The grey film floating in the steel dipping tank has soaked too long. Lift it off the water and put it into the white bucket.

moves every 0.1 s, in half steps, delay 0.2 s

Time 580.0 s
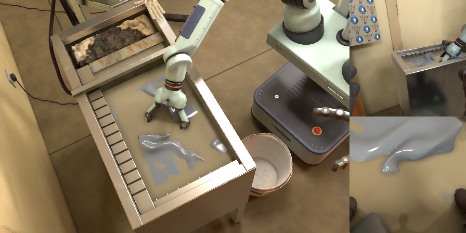C564 R458839402475578442408500539075t500447676i515544678m485544678e529752504 L588791368401507486486505599152t500592677i515409678m485409678e696726431

Rt500505500i500495500m500495500
Rt500505500i500495500m500495500
Rt500505500i500495500m500495500
Rt500505500i500495500m500495500
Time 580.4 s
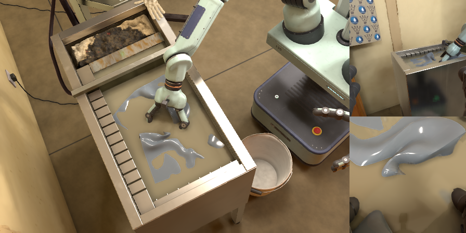C564 R458839402475578442408500539062t500454676i515538678m485538678e529752504 L588791368401507486486505599152t500592677i515409678m485409678e696726431

Rt500505500i500495500m500495500
Rt500505500i500495500m500495500
Rt500505500i500495500m500496500
Rt500505500i500495500m500496500
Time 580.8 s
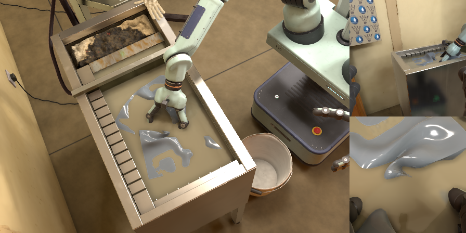C564 R458839402475578442408500539050t500459676i515533678m485532678e529752504 L588791368401507486486505599152t500592677i515409678m485409678e696726431

Rt500505500i500495500m500496500
Rt500505500i500496500m500496500
Rt500505500i500496500m500496500
Rt500505500i500496500m500496500
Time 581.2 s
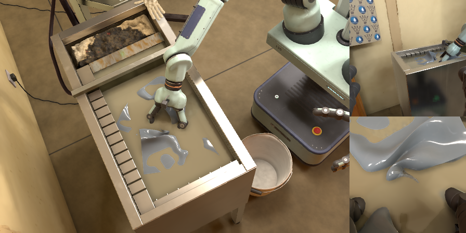C564 R458839402475578442408500539041t500465676i515528678m485528678e529752504 L588791368401507486486505599152t500592677i515409678m485409678e696726431

Rt500505500i500496500m500496500
Rt500504500i500496500m500496500
Rt500504500i500496500m500496500
Rt500504500i500496500m500496500
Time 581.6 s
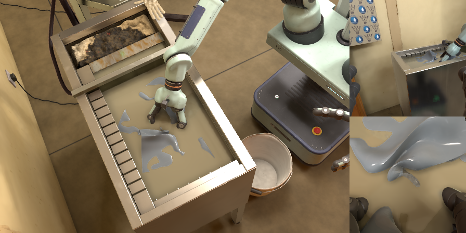C564 R458839402475578442408500539029t500471676i515522678m485523678e529752504 L588791368401507486486505599152t500592677i515409678m485409678e696726431

Rt500504500i500496500m500496500
Rt500504500i500496500m500496500
Rt500504500i500496500m500496500
Rt500504500i500496500m500496500
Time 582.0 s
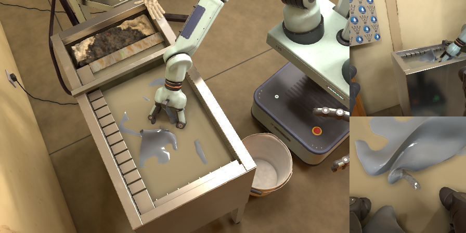C564 R458839402475578442408500539021t500475676i515519678m485519678e529752504 L588791368401507486486505599152t500592677i515409678m485409678e696726431

Rt500504500i500496500m500496500
Rt500504500i500495500m500496500
Rt500504500i500495500m500496500
Rt500504500i500495500m500496500
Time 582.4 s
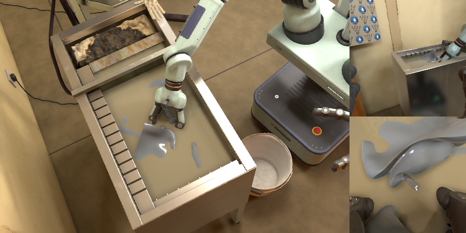C564 R458839402475578442408500539010t500481676i515513678m485514678e529752504 L588791368401507486486505599152t500592677i515409678m485409678e696726431

Rt500504500i500495500m500496500
Rt500504500i500495500m500496500
Rt500505500i500495500m500496500
Rt500505500i500495500m500495500
